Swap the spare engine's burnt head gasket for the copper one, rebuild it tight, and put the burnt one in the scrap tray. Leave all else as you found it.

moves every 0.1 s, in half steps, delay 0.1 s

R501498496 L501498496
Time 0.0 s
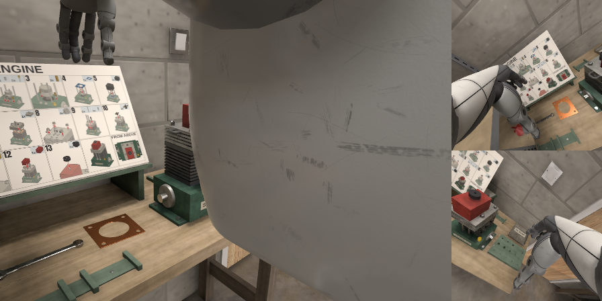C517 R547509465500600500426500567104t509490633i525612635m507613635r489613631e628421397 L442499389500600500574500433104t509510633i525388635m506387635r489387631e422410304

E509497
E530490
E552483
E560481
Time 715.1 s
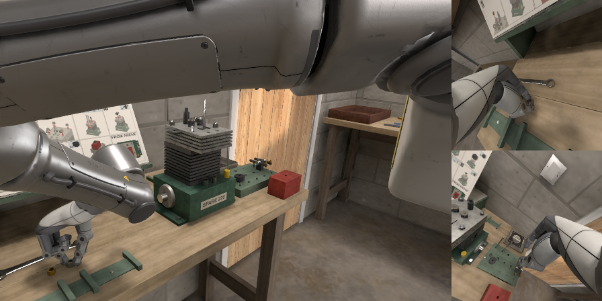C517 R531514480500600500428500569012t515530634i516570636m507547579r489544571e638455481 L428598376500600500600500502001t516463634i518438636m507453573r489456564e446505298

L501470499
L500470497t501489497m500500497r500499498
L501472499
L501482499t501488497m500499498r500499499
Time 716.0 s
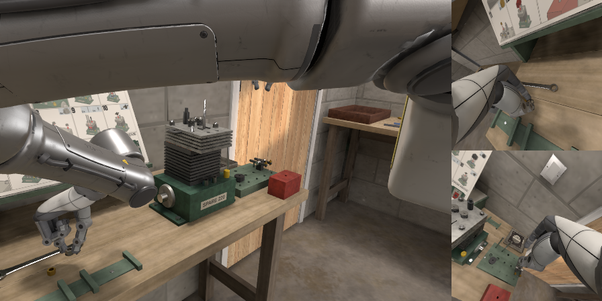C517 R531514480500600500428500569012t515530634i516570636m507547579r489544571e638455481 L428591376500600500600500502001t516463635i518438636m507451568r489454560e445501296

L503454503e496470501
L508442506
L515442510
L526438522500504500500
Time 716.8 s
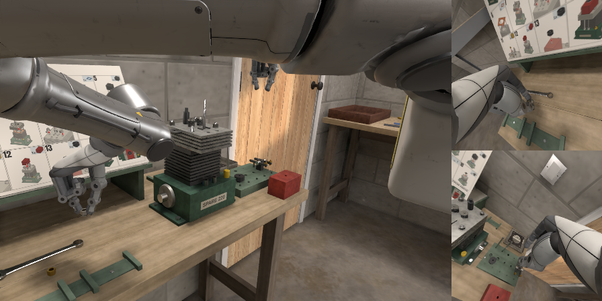C517 R531515480500600500428500569012t515530634i516570636m507547579r489544571e638456481 L435570383500600501600500498001t516463635i518438636m507451568r489454560e444490300

L557418551499508499500
L555420550500508500500
L555420550500508500500e503462555
L557420548499508499500e504458557
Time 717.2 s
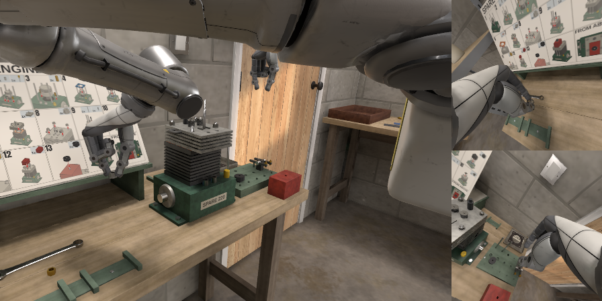C517 R531514480500600500428500569012t515530634i516570636m507547579r489544571e638456481 L447553394500600500600501493001t516463635i518438636m507451568r489454560e443483309

L558420550499508499500e507460560
L557420551500508500500e510458560
L557424551500506500500e515460565
L558430558500500500500e522446576
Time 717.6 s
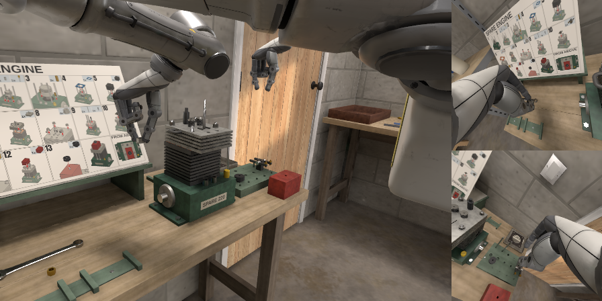C517 R531515480500600500428500569012t515530634i516570636m507547579r489544571e638455481 L459537404500600500599500487001t516463635i518438636m507451568r489454560e445474321

L560444564499492499500e537422592
L559462571499480499500e552420608
L557476575500470500500e565428615
L552490572500464500500e572440611
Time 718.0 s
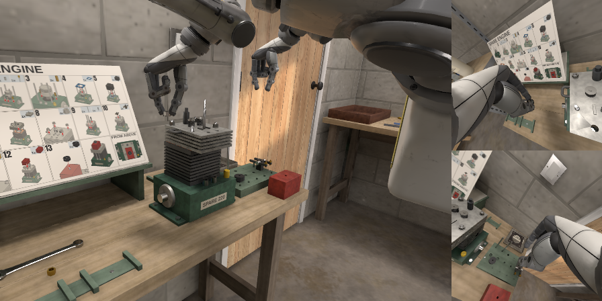C517 R531515480500600500428500569012t515530634i516570636m507547579r489544571e638455481 L471525418500600500600500493001t516463635i518438636m507451568r489454560e452459340

L544498563500464500500e568462595
L531506545501472501500e550490571
L520512527501482501500e537494548
L511524517501490499500e527496535
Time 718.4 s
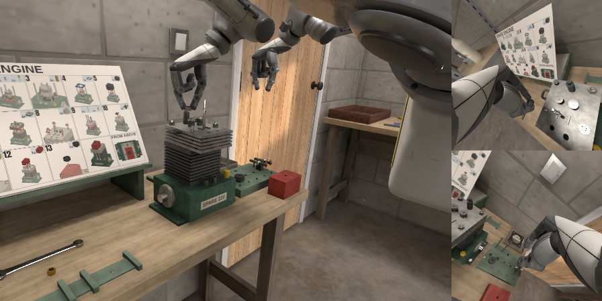C517 R532515480500600500428500569012t515530634i516570636m507547579r489544571e638455481 L480525432500600499599500517001t516463635i518438636m507451568r489454560e466451360

L507534510e516508526
L505536506
L503532500501502501500
L500520497
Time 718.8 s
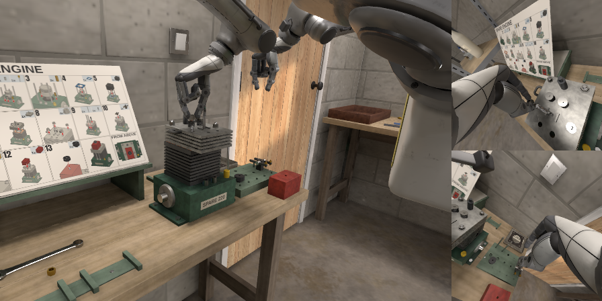C517 R531515480500600500428500569012t515530634i516570636m507547579r489544571e638455481 L482532435500600500598500522001t516463635i518438636m507451568r489454560e470451366

hold
hold
hold
hold
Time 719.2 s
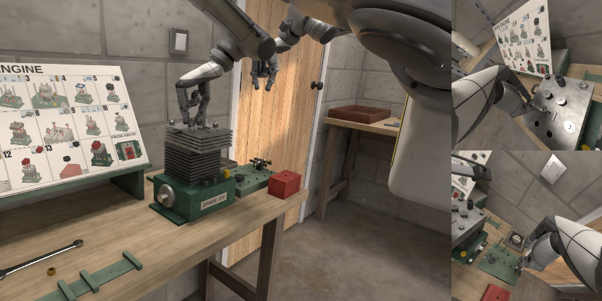C517 R531515480500600500428500569012t515530634i516570636m507547579r489544571e638455481 L482534435500600500598500521001t516463635i518438636m507451568r489454560e470453366

hold
L499500496
hold
L499498496t503487496i501511496
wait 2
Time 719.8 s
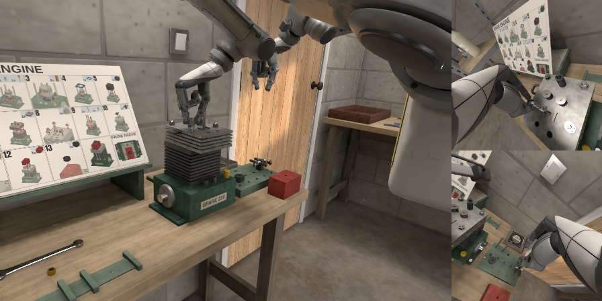C517 R531515480500600500428500569012t515530634i516570636m507547579r489544571e638455481 L482534435500600500598500521001t516463635i517438636m507451568r489454560e469453366

L502502496
L503506497
L501508499
L500506497
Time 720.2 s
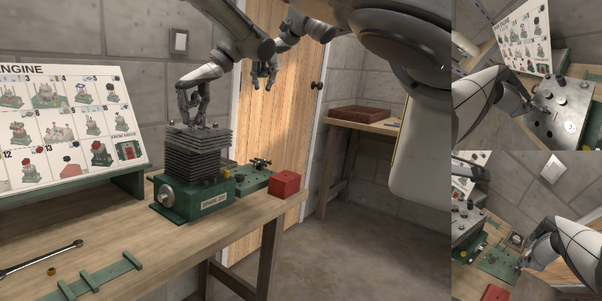C517 R531515480500600500428500569012t515530634i516570636m507547579r489544571e638455481 L482535435500600500598500521001t516462634i517438636m507451568r489454560e469454366

L500504497
L500502497
hold
hold
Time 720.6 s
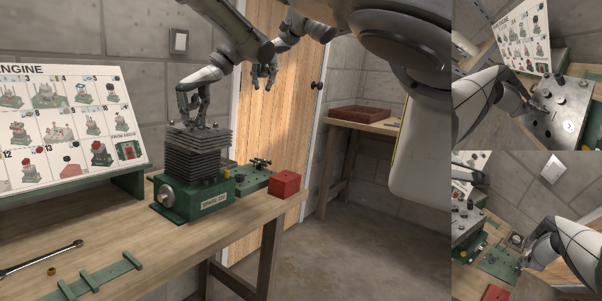C517 R531515480500600500428500569012t515530634i516570636m507547579r489544571e638455481 L482536435500600500598500521001t516462634i517438636m507451568r489454560e469455366

hold
L502506496
L502512496500504500500
L500510497500524500500
L499502496500546500500
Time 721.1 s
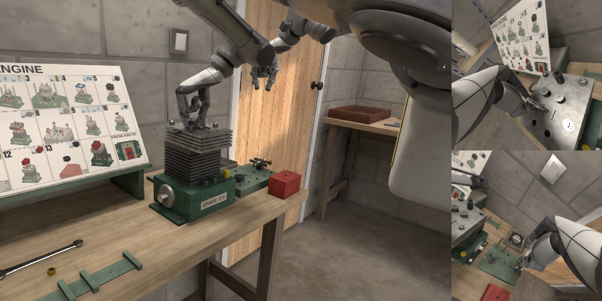C517 R531515480500600500428500569012t515530634i516570636m507547579r489544571e638455481 L482538435500600500598500518001t516462634i517438636m507451568r489454560e469455367

L500502494501556499500
L499502496501560499500e473496460
L499500496500560500500
L502500496500560500500
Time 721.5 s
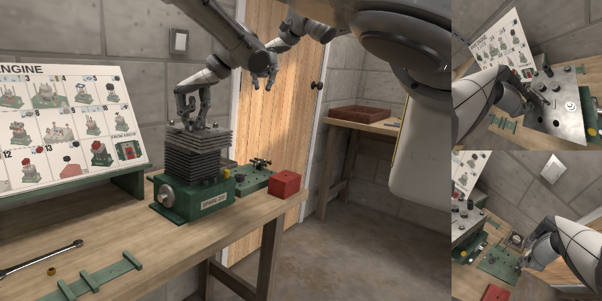C517 R531515480500600500428500569012t515530634i516570636m507547579r489544571e638455481 L482538435500600500597500478001t516462634i517438636m507451568r489454560e464454360

L500502497501560499500
L499500496501560499500
L499500496501560499500e473506451
L499502496500560500500
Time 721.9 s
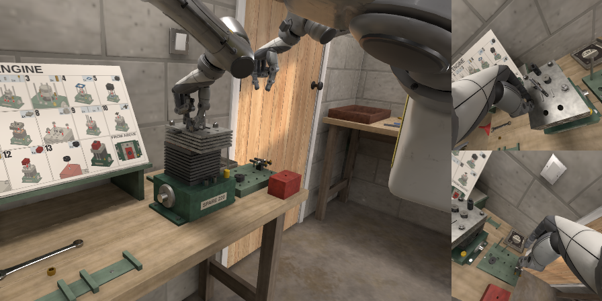C517 R531514480500600500428500569012t515530634i516570636m507547579r489544571e638455481 L482538435500600500579500439001t516462634i517438636m507451568r489454560e458455350

L499500496501560499500
L499500496501560499500
L499502496501560499500e484504460
L499500496501560499500
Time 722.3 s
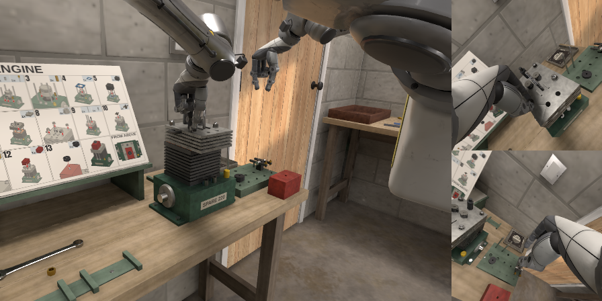C517 R531515480500600500428500569012t515530634i516570636m507547579r489544571e638455481 L482538435499600500546500411001t516462634i517438636m507451568r489454560e453456340

L499500496501560499500
L499502496501560499500
L499500496500560500500e509468495
L499500496499556499500t502491497i502509497
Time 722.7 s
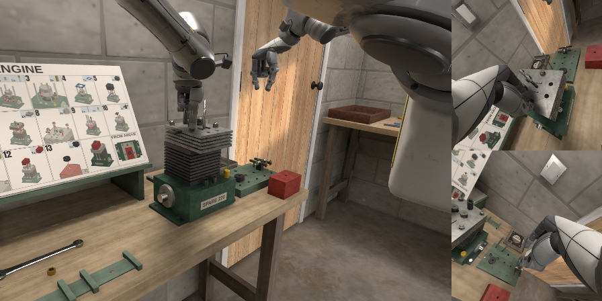C517 R531515480500600500428500569012t515530634i516570636m507547579r489544571e638455481 L482538435500600500504500400001t517462634i517437636m507451568r489454560e452454334

Lt500497499i500503499
L499500496501500499500t500501500i500501500
L499502496500456500500t500501500i500499500
L499502496500416500500t500501500e486552511
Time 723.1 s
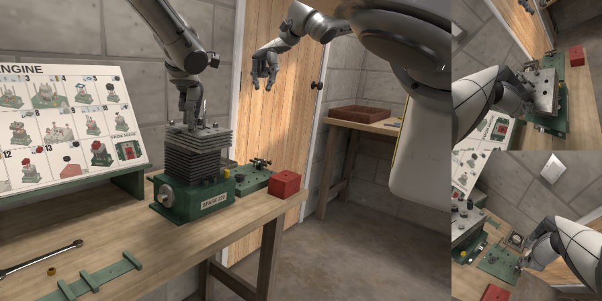C517 R531515480500600500428500569012t515530634i516570636m507547579r489544571e638455481 L482538435500600500491500400003t516463634i517436636m507451568r489454560e454448334

L500500497501398501500t500501500i500500499
L501498499501394501500t499503500i499498500e517518561
L503498500501394501500t499504500i499495500m500501504r500501503
L503498500500394503500m500501506r500501506e543492589
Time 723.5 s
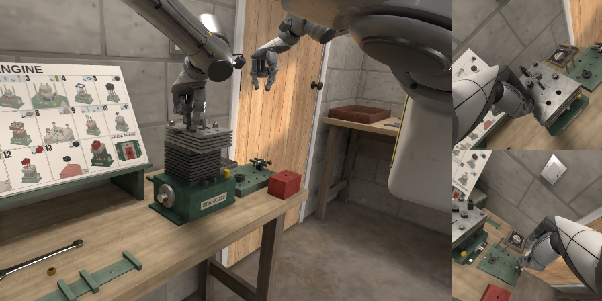C517 R531515480500600500428500569012t515530634i516570636m507547580r489544571e638455481 L482539435501600500560499420006t516465634i517434636m507452568r489454560e453456339

L503498500499394501500i500498499m500501504r500501506
L501498499497394503500m500500507r500501506
L503496497497394503500i500501500m500500506r500502505e557504589
L503496497497402503500t500498500m500500506r500501504
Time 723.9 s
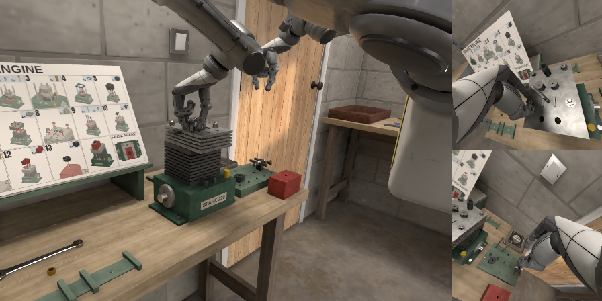C517 R531515480500600500428500569012t515530634i516570636m507547580r489544571e638455481 L482539435501600501599499484009t516467634i516431635m507453576r489456568e462456357

L503496497497442503500t501495500i501504500
Li501505500r500500501
L499498496499496501500t501496500i501505500
L499498496500496500500t500501500i500505500
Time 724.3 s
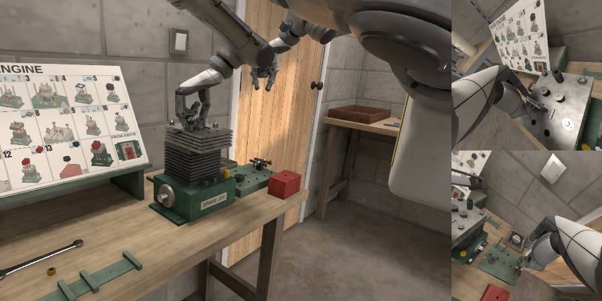C517 R531515480500600500428500569012t515530634i516570636m507547580r489544571e638455481 L482539435500600500598500519003t516464634i517435636m507453580r489456571e468457366

L500498497500500500500t500498499i500502499
L500498497500512500500t501493498i501505498m500500498r500500499
L500498497501548501500t501488497i501509497m500500496r500500497e482496475
L500498497501584501500t501493498i501505498r500500497
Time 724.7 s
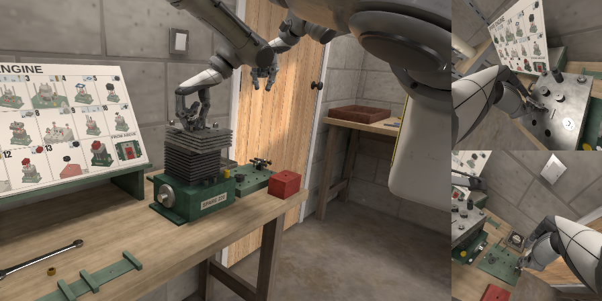C517 R531515480500600500428500569012t515530634i516570636m507547580r489544571e638455481 L482539435500600500599500513002t516463634i517437635m507453579r489456571e468457366

L500498494501602499500t501493498i501506498m500500497r500500497e452492427
L500498494501606499500t500492498i501507498m500500497r500500497
L500498497501606499500t501491497i501508497m500500497r500500497
L500498497501606499500t500490497i501509497m500500497r500500497e454514414
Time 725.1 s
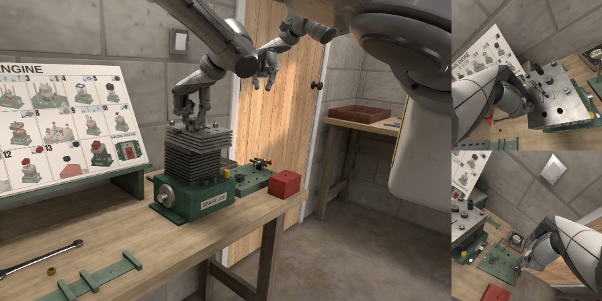C517 R531514480500600500428500569012t515530634i516570636m507547580r489544571e638455481 L482539435500600499583500444002t516462634i517437635m507453575r489456566e460455352

L499498496501606499500t501489497i502510497m500500497r500499497
L500498494501606499500t501489497m500500497r500499497e474498429
L500498494501604499500t501489497m500500497r500499497
L500498497502596496500t500492498i501509497e512450486
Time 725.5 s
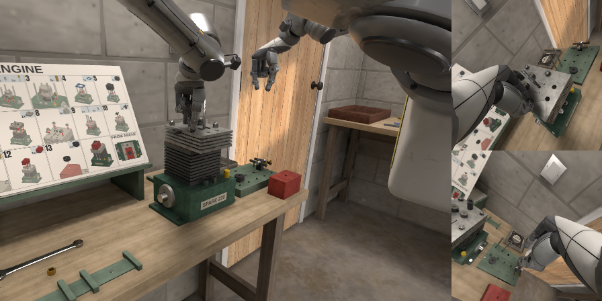C517 R531515480500600500428500569012t515530634i516570636m507547580r489544571e638455481 L482539435499600499520499402001t517461634i518436636m507453571r489455563e452455336

L499498499502560496500t500498499i500504499m500500501r500500501
L499496499503514497500t499504501i499497501
L500498497501462499500
L500500497500420500500t500502500i500497500
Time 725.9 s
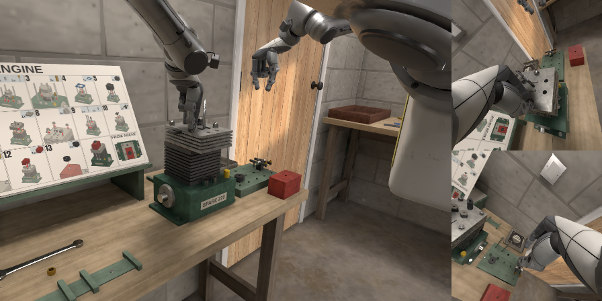C517 R531515480500600500428500569012t515530634i516570636m507547580r489544571e638455481 L482539435500600499496499400001t516462634i517437636m507453571r489455563e453451334

L500500497501398501500t500502500i500498500e498542532
L501498499501394501500t500503500i500497500
L503498500501394501500m500500501r500501501e530504579
L503498500501394501500
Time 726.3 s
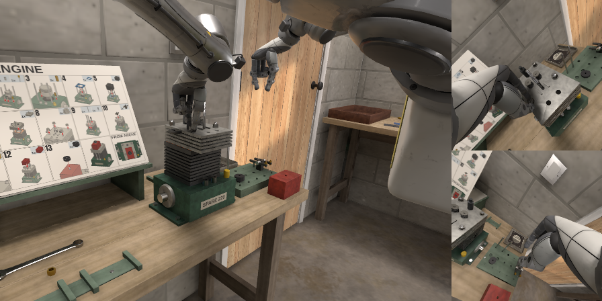C517 R531515480500600500428500569012t515530634i516570636m507547580r489544571e638455481 L482539435501600500558499418005t516465634i517434636m507452572r489455563e453457339

L501498499500394503500t500501500m500500502r500500502e550492593
L500498497497394503500m500500502r500500503
L503498497497394503500t500501500m500500502r500500504
L503498497499400501500t500499500i499502500m499500507r500501506e553512579
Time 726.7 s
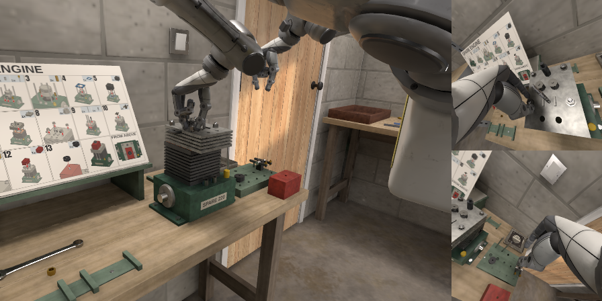C517 R531515480500600500428500569012t515530634i516570636m507547580r489544571e638455481 L482539435501600501598499482007t516466634i517433636m507453574r489456566e461456356

L503498497499436501500t501495500i500505500
L503498497499478501500i501506500
R500498494 L500498494499496501500t501496500i501506500m500500501
L500498494499496501500t500498499i500505498
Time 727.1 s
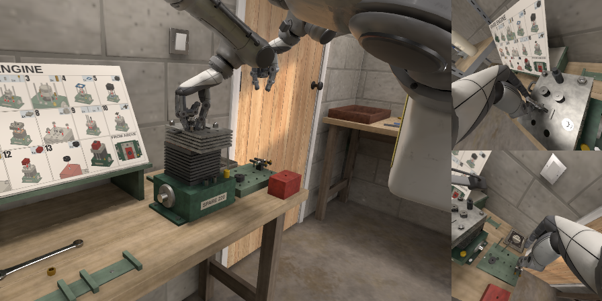C517 R531515480500600500428500569012t515530634i516570636m507547580r489544571e638455481 L482539435500600501598500519003t516464635i517436636m506453580r489457571e468457366

L500500497499500501500t501493498i501508497m500500497r500499498
L501500499500510500500t501489496i501509496r500500497
L500498497500544500500t501493498i501505498m500500496r500500497
L500498497500580500500t500496499i501504499m500500497r500500497e463490447
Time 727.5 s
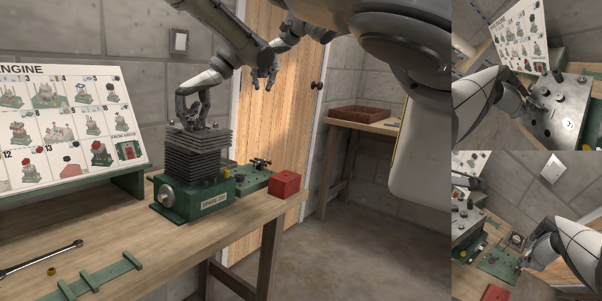C517 R531515480500600500428500569012t515530634i516570636m507547580r489544571e638455481 L482539435500600500599500514002t516463634i517437635m507452578r489457569e468457366

L499498496500600500500t500496499i501505499m500500497r500500497
L500498494501606499500t501494498i501507498m500500497r500500497
L499498496501606499500t501492498i501508497m500500497r500499497e449506411
L500498497501600499500t501491498i501509497m500500497r500499497
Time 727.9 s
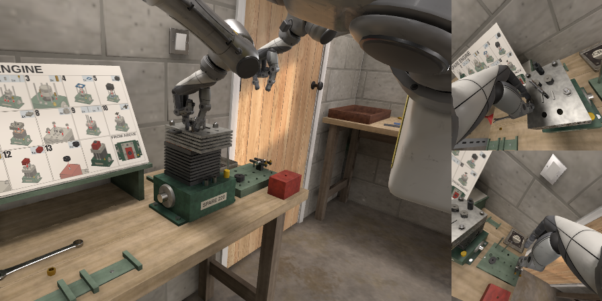C517 R531515480500600500428500569012t515530634i516570636m507547580r489544571e638455481 L482539435500600499584500445002t516463634i517437635m507452574r489456565e459456353

L502498496501568499500t500491497i501509497m500500497
Lt501490497i502510497m500500497r500499498
Lt501490497m500500497r500499498
L500496497501500499500t501490497m500499497r500499498
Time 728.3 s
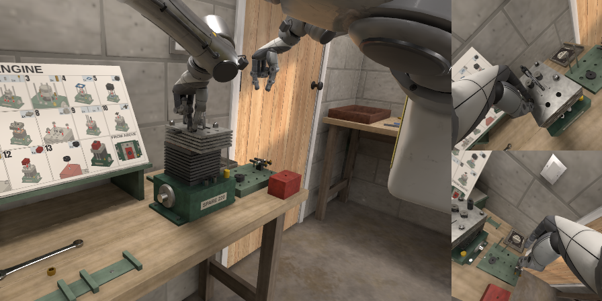C517 R531515480500600500428500569012t515530634i516570636m507547580r489544571e638455481 L482539435499600500556500417001t517462634i517437636m507452570r489455562e454457341

L500498497501506499500t500496499i501507498r500499499
L500498497500540500500t500497499i500505498m500500501r500500501
L500498497500578500500m500501503r500500502e487492457
L500498494501598499500t500495499i500506498r500501502
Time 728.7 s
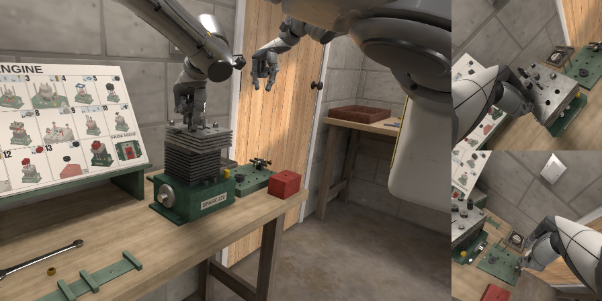C517 R531515480500600500428500569012t515530634i516570636m507547580r489544571e638455481 L482539435499600499539500408003t516463634i517437635m507451569r489454561e452457339

L500498494500598497500t500496499i501505499r500500501
L500498497501564499500t499500500i500501500m500500499e517454503
L500498500501518499500t500503500i500499500r500500499
L500498497500466500500t500504501i500498500r500500499
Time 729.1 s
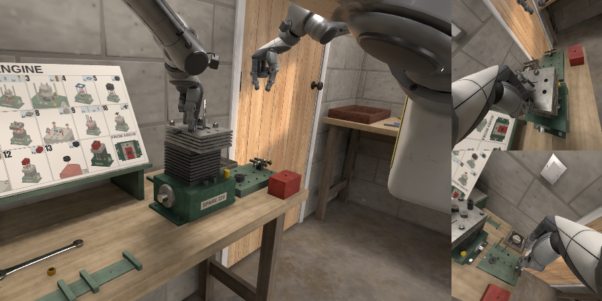C517 R531515480500600500428500569012t515530634i516570636m507547580r489544571e638455481 L482539435499600500485500401000t517460633i517438635m507452570r489454563e453450334

Rm500500501 L500500494500424500500i500497500
L499498496503400500500t500503500
L500498500503394500500t499503500i499496500m500500501r500500501e513522557
L503498500501394501500m500500502r500501502
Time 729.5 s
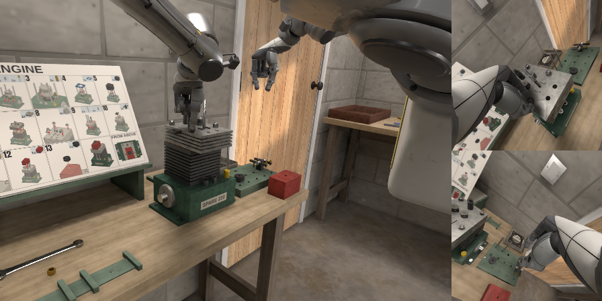C517 R531515480500600500428500569012t515530634i516570636m507547580r489544571e638455481 L482539435501600500539500408005t516464634i517435635m507452570r489454562e451457335

L504498502499394501500m500500502r500501503e541494590
L503498500499394501500m500499504r500501505
L501498499498394504500m500501506r500501505e555498596
L502498496497394503500r500501504
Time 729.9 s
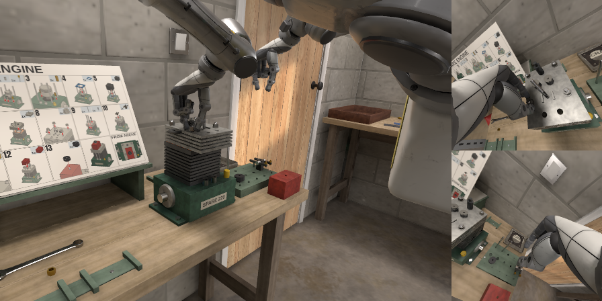C517 R532515480500600500428500569012t515530634i516570636m507547581r489544571e638456481 L482539435502600501592499461008t516466634i516432635m507452574r489456567e458457351

L502496496497396503500m500501505r500500504e554508581
L503498497497432503500t501496500i501504500r500500503
hold
L499498496499496501500t501496500i501504500
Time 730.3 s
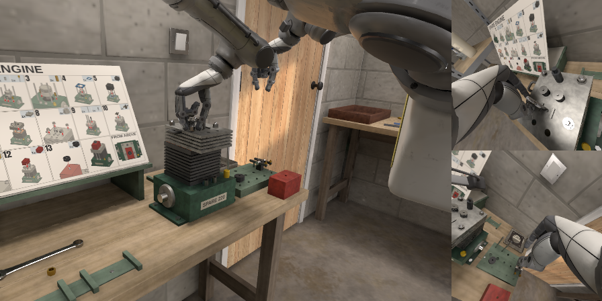C517 R531515480500600500428500569012t515530634i516570636m507547581r489544571e638455481 L482539435500600500598499518005t516464634i517434635m507453580r489456571e467458365

L499498496500496500500t500499500i499500500
L499498496500498500500t500497499i500503499r500500499
L500498497500506500500t501492497i501507497m500500497r500500497
L500498497500540500500t501490497i502509497
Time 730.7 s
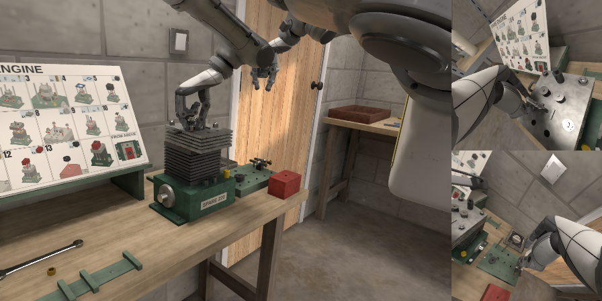C517 R531515480500600500428500569012t515530634i516570636m507547581r489544571e638455481 L482539435500600500598500518002t516463634i517436635m507453579r489456570e468458366

L500498497500578500500t500490497m500500496r500500497e467494454
L499498496501600501500t500491497i501509497m500500497r500500497
L500498494503604500500t501490497m500500497r500500497e451502422
L499498496501606499500t501490497m500500497r500500497
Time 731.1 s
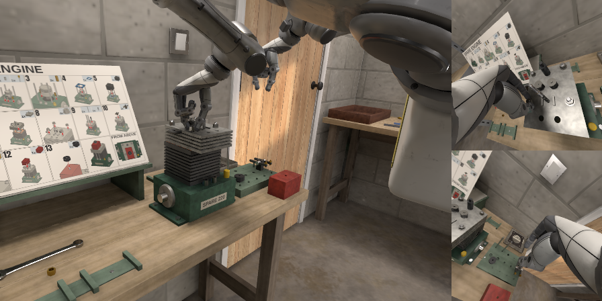C517 R531515480500600500428500569012t515530634i516570636m507547581r489544571e638455481 L482539435499600499593500464001t516463634i517437635m507453575r489456567e462457357

L500498497501606499500t501490497m500500497r500499497e454508411
L500498497501606499500
L500498494501606499500t500490497m500500497r500499497e472500427
L499498496503604497500t500491498m500500497
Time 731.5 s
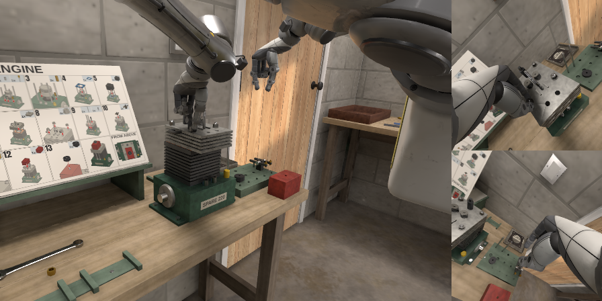C517 R531515480500600500428500569012t515530634i516570636m507547581r489544571e638456481 L482539435499600499542499409000t517461633i517438634m507453572r489455563e453457340

L500498497502602496500t500495498i501506498r500499498
L500496497503570497500t500499499i501502499m500500501r500500501
L500494500504524499500t500502500i500499500m500500502e508480503
L500498497500470500500
